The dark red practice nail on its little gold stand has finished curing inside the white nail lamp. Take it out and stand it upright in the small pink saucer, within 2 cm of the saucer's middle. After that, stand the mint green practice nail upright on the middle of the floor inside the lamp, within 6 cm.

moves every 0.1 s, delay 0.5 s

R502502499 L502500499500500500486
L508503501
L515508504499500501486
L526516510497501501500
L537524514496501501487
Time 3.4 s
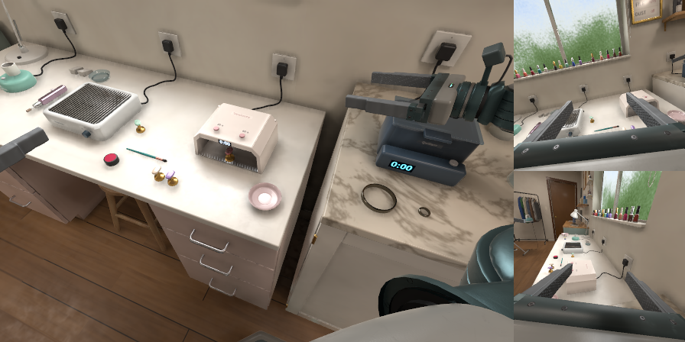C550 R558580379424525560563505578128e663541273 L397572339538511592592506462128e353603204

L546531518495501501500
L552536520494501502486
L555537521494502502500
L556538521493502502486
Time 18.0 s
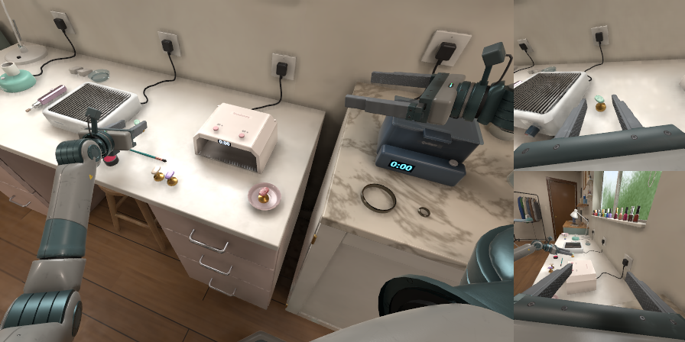C550 R558580379424525560563505578128e663540272 L402639419505541591600500494060e410629275

hold
L503500499500500500460
L503500499500500500460
L503500499500500500468
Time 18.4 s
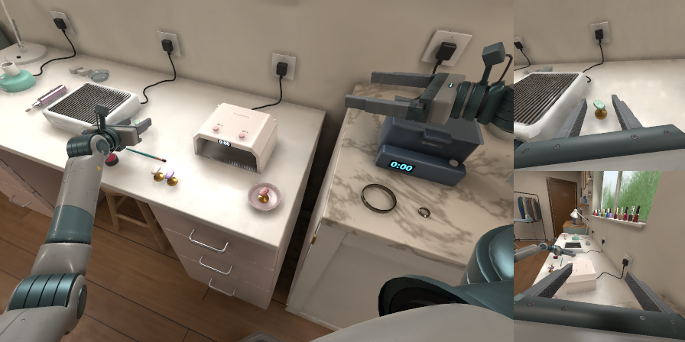C550 R558580379424526560563505578128e663540272 L402642425505541591600500494060e411626279

hold
L502498498
L501492495
L501483491500501500500
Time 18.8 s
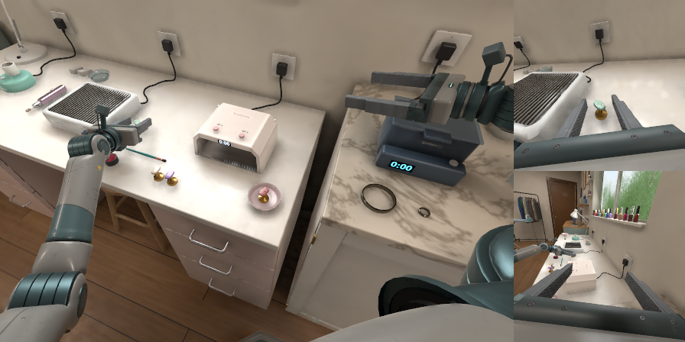C550 R558580379424525560563505578128e663540272 L402642425505541591600500494030e412626279

L506474481500502500500
L516471472500503500500
L531478464500505500500
L545488460500507500500
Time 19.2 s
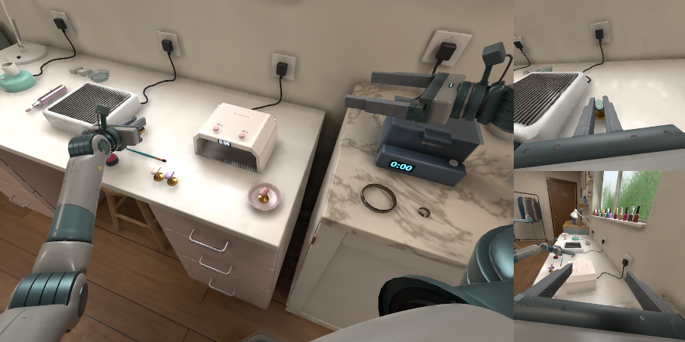C550 R558580379424525560563505578128e663540272 L402642425505541591600500495018e412626279

L554497458500508500500
L557500457500508500500
L557501457500508500500
L557501457500509500500
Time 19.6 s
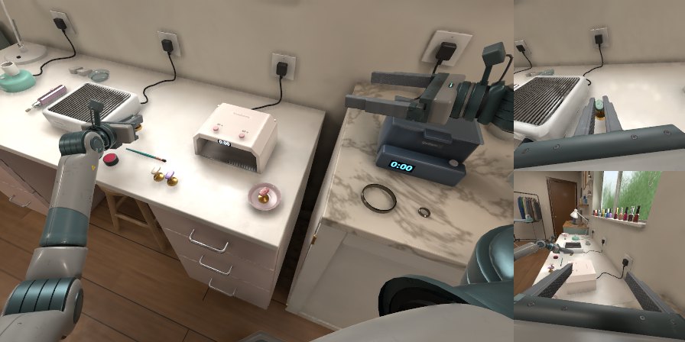C550 R558580379424525560563505578128e663540272 L405634418507541591600500493018e410630274

L559501458500509500500
L560502459500510500500
L563502462500511500500
L564503465500513500500
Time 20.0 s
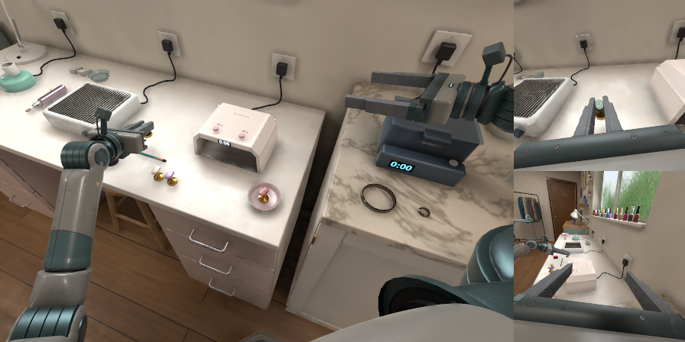C550 R558580379424525560563505578128e662540272 L421632405514541590599500485018e413639264

L567504468500515500500
L567506472500515500500
L564507481500513500500
L558509490500510500500
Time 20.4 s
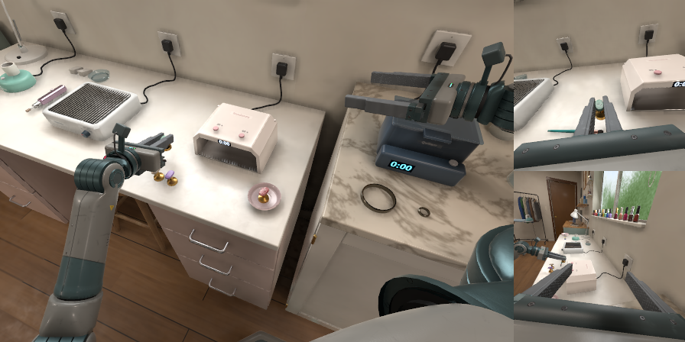C550 R557580379424525560563505578128e662540272 L440632391523541589597500475018e418645255

L546509498500507500500
L532508502
L518505502
hold
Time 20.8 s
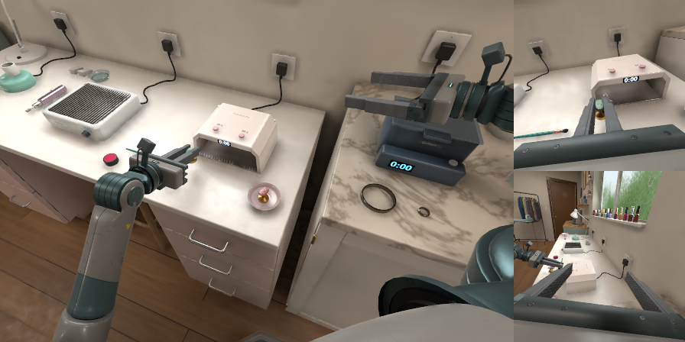C550 R557580379424525560563505578128e662540272 L461633381536541584592500460018e422648252

L503501500
hold
hold
hold
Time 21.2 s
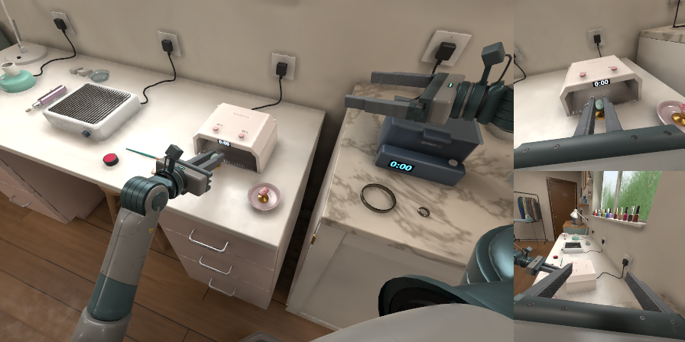C550 R557580379424526560563505578128e662540272 L475636380542541581589500454018e427648253

hold
hold
L500501499
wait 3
L505502506
L509503514
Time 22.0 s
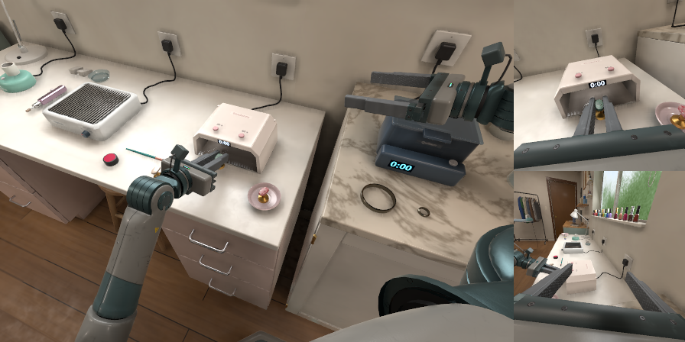C550 R557580379424525560563505578128e662540272 L476636380542541581589500454018e428648253

L514505523
L516506528
L517507530
L516505529
L513506522
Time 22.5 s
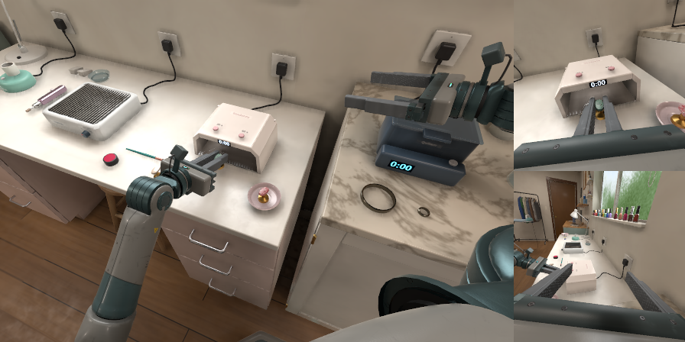C550 R557580379424525560563505578128e662540272 L477636381542541581589500454018e428648255

L509506514
L505506506
hold
hold
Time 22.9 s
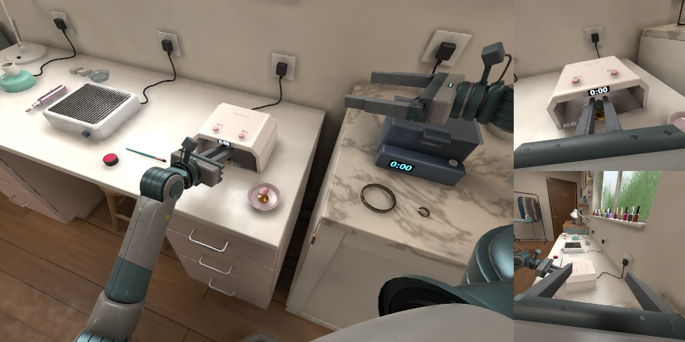C550 R557580379424526560563505578128e662540272 L481638391543541581588500453018e433645262

L502501499
hold
hold
hold
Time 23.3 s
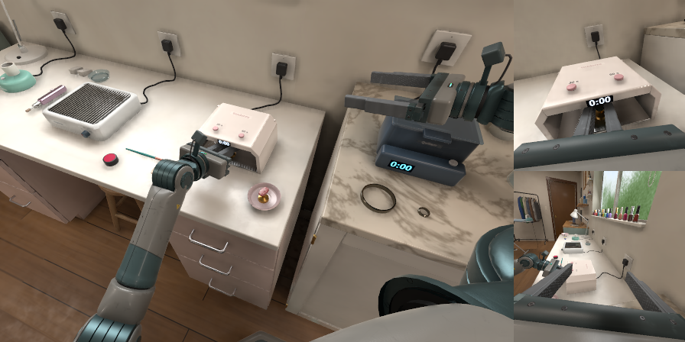C550 R557580379424526560563505578128e662540272 L484640396542541581589500454018e435644265

L502501499500500500526
hold
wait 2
L501500498
L498498493
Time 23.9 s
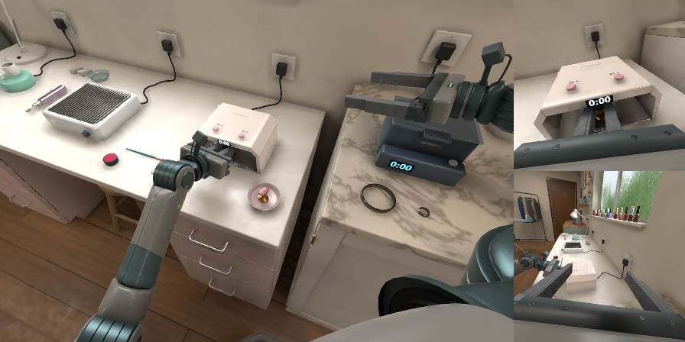C550 R557580379424525560563505578128e662540272 L484640396542541581589500454038e435644265

L494496485
L487492473
L483489464
L479484458
L479480455
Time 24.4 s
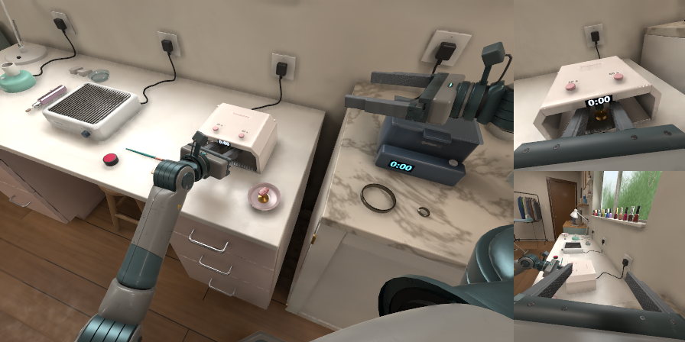C550 R557580379424525560563505578128e662540272 L484640395542541581589500454044e435644264

L479471456
L481466458e477501485
L483462464e478498492
L487464469
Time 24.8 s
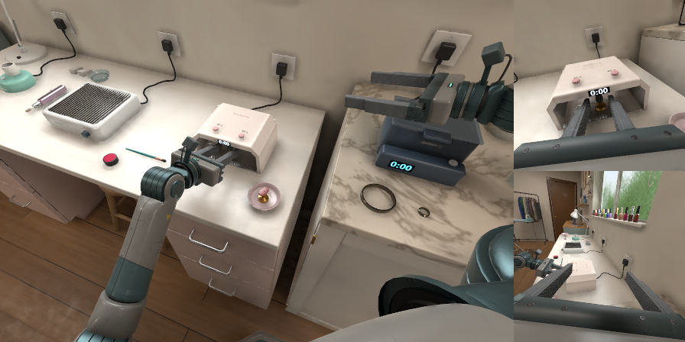C550 R557580379424525560563505578128e662540272 L478637385542541581589500454044e430647257

L490471477
L494479484
L497489491
hold
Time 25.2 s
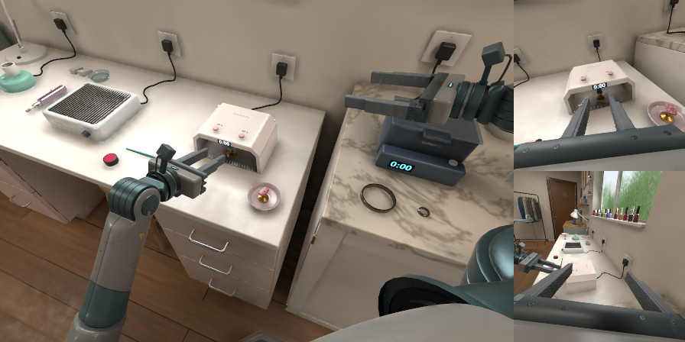C550 R557580379424525560563505578128e662540272 L471626371542540581589500454044e423649251

hold
hold
hold
hold
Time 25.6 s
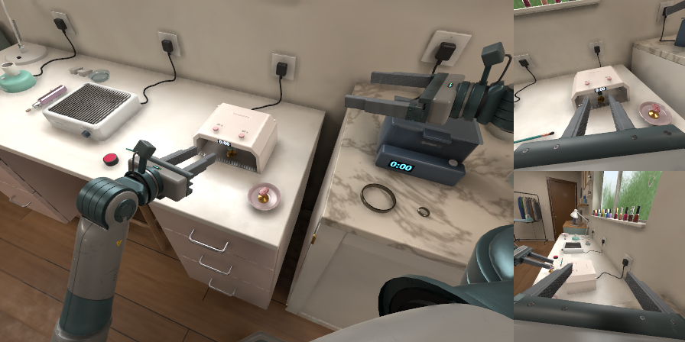C550 R557580379424525560563505578128e662540272 L468618364542541581589500454044e420648251

hold
hold
hold
hold
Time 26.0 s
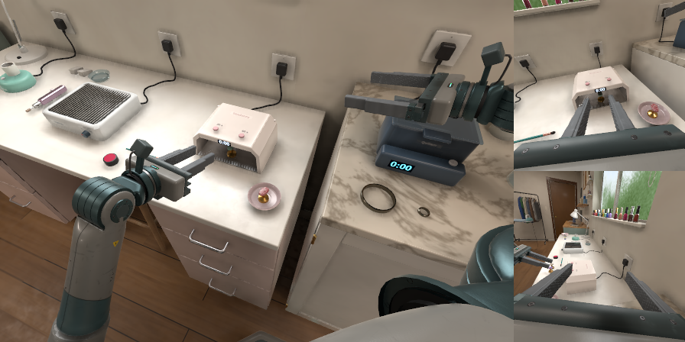C550 R557580379424525560563505578128e662540272 L468618364542541581589500454044e419647251

hold
hold
hold
hold
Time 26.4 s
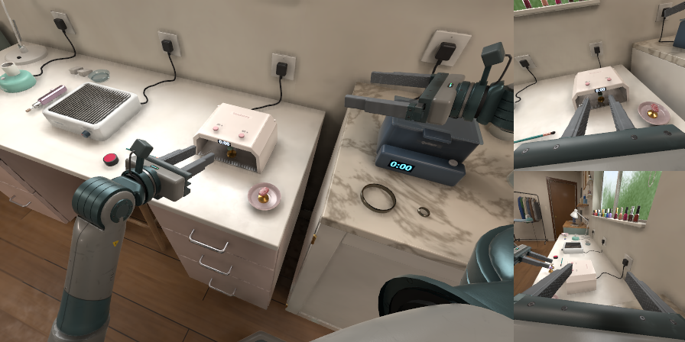C550 R557580379424525560563505578128e662540272 L468618364542541581589500454044e419647251

done
